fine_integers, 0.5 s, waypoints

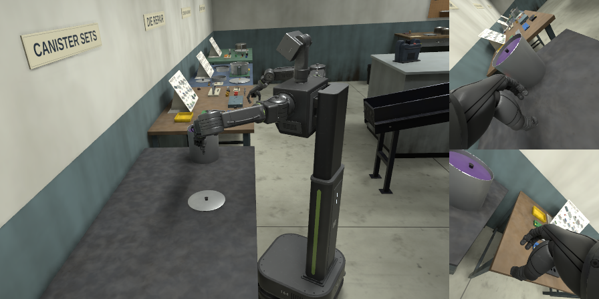R 524 -375 274, 0 0 -100, 97 25 0, 44, tips 13 11 104, 20 68 105, 5 67 105, -8 34 55, -18 33 50. L 498 218 169, 3 0 -100, -69 72 -2, 44, tips 13 -11 104, 20 -68 106, 6 -68 105, -9 -34 55, -18 -33 50. Base. Camera -556 1473 908, 54 -74 -41, -82 -57 -5
52402,-37521,27430,-19183,-24849,-59,4393,1270,1083,10406,2022,6762,10495,476,6710,10470,-847,3397,5538,-1776,3329,4955,49803,21764,16931,-11572,28949,-196,4393,1256,-1108,10436,2019,-6762,10566,563,-6760,10547,-866,-3405,5523,-1785,-3311,4954,0,0,0

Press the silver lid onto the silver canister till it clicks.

52406,-37488,27436,-19191,-24853,-41,4398,1277,1080,10402,2020,6765,10493,474,6715,10468,-853,3399,5482,-1753,3331,4962,37524,36914,7292,-5550,30922,-36,4449,1249,-1101,10469,2018,-6776,10567,565,-6763,10544,-871,-3440,5488,-1756,-3314,4968,-5,14,0
